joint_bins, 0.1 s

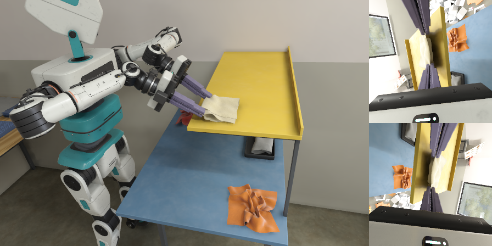R joints 109 41 -93 110 58 -62 -20, 617 -100 414, 80 23 -55, 55 5 83, 2. L joints 107 20 -91 103 51 -82 -1, 605 18 413, 83 -5 -55, -55 -6 -83, 2. Torso joints 408. Base. Camera 887 -815 841, -36 77 -52, 92 37 -9

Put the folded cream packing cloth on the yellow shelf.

128 128 128 129 127 128 129 0 128 128 128 129 127 128 129 0 128 128 128 128
